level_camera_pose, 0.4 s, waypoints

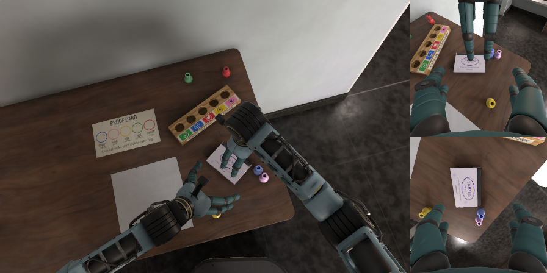R 46 880 286, 3 100 3, 67 -4 74, 112, tips 19 -66 131, 19 66 131, -19 66 131, -19 -66 131. L -39 872 191, 48 70 53, 74 0 -67, 112, tips 19 66 131, 19 -66 131, -19 -66 131, -19 66 131. Base. Camera 998, -7 93 35, 100 7 0
R511720321503600503567496574112t500500500i500500500m500500500r500500500 L490718298548570553574500433112t500500500i500500500m500500500r500500500 B500500500

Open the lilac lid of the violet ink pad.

R512720321503600503567496574112 L490718298547571553574500433112 B502544499
